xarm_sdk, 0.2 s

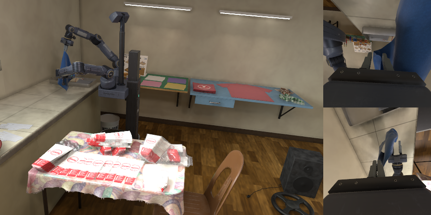R 504 120 399, 25 7 -97, -96 17 -24, 2. L 442 139 155, -4 -93 -37, 100 -4 -1, 30. Base. Camera -667 2417 823, 7 -93 -36, -99 -11 8
right.set_servo_cartesian([504.0, 120.1, 399.3, -166.1, 6.2, -98.8])
right.set_gripper_position(13)
left.set_servo_cartesian([441.9, 138.7, 155.3, -179.2, 68.3, 88.2])
left.set_gripper_position(234)
base.move(0.0, 0.0, 0.0)

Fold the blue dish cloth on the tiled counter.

right.set_servo_cartesian([503.8, 120.2, 399.5, -166.2, 6.2, -98.7])
right.set_gripper_position(1)
left.set_servo_cartesian([441.6, 135.0, 153.8, -179.5, 68.2, 88.0])
